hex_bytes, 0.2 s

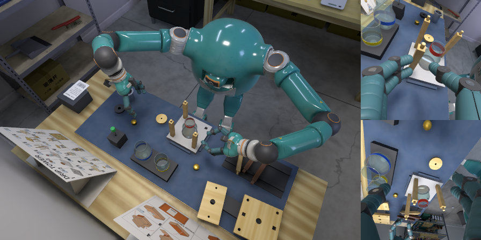R -192 710 533, 25 97 -4, 15 0 99, 100, tips 0 -59 145, 12 58 147, -12 58 147. L 88 775 397, -72 50 49, 40 -28 87, 25, tips 0 21 145, 12 -21 147, -12 -21 146. Base. Camera 943, -2 85 53, 100 3 0

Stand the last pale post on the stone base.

80080080080080080034B8008008008008008008008008007317C973C80E68D5B3CD6800800800800800800800800800800800800
